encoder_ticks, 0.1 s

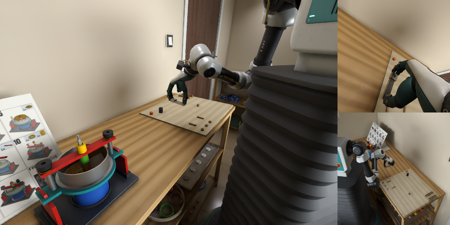R joints -16 17 129 -16 -98 64, 297 -361 168, -2 4 -100, 48 -88 -5, 68, tips 15 6 124, 24 89 125, 6 89 125, -10 42 56, -22 42 51. Torso joints 455. Base. Camera 552 308 425, -27 -87 -41, -96 29 2
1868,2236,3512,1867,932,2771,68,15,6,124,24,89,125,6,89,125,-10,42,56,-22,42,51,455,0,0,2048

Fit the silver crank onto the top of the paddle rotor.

1981,2170,3488,1851,915,2607,54,16,18,124,23,83,125,6,83,125,-10,42,57,-21,41,51,455,0,0,2048
